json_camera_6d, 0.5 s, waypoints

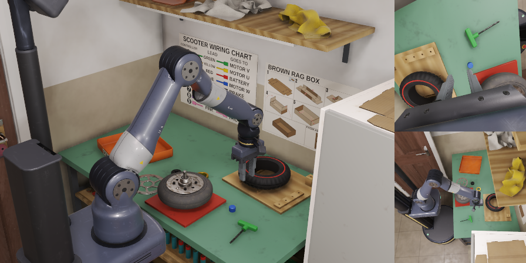R 169 147 1712, 1 89 46, -75 31 -58, 34. Base. Camera 1060, -1 -89 -45
{"arm": {"position": [0.169, 0.147, 1.712], "rotation": [0.657, 0.339, -0.673, -0.754, 0.308, -0.581], "gripper": 0.034}, "base": [0.000, 0.000, 0.000]}

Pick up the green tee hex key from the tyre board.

{"arm": {"position": [0.170, 0.212, 1.665], "rotation": [0.978, -0.109, 0.180, 0.210, 0.443, -0.872], "gripper": 0.092}, "base": [0.000, 0.000, 0.000]}
